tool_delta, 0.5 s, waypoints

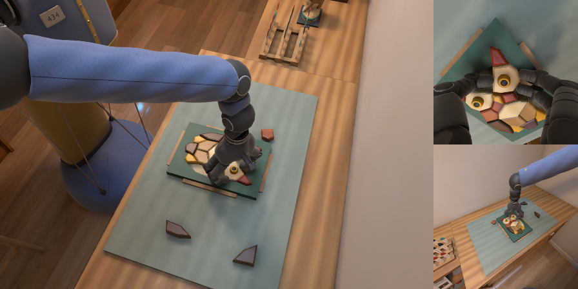R 50 856 480, 0 100 0, -89 0 -45, 43, tips 0 -33 159, 15 32 160, -15 32 160. Base. Camera 893, 0 83 56, 100 0 0

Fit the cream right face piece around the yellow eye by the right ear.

R500499498500500500504t500498500i500502500m500502500 B500500500
